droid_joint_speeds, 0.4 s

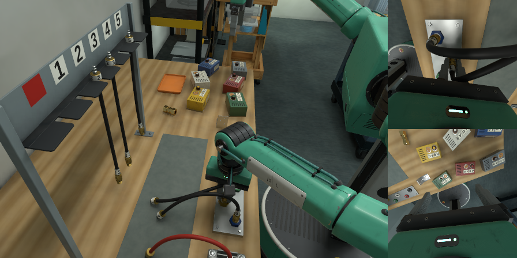R joints 117 25 -94 90 -65 98 -114, 571 -74 1116, 0 0 -100, 0 -100 0, 110. L joints 85 88 -92 119 86 -84 123, 432 478 844, -1 1 -100, 100 2 -1, 17. Torso joints 537. Camera 380 922 1450, 25 -72 -64, -93 -35 4

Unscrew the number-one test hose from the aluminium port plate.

[0.00, 0.00, 0.00, 0.01, 0.00, 0.00, 0.01, 0.00, -0.09, 0.01, 0.09, -0.01, 0.02, 0.00, -1.81, 0.71, 0.000]
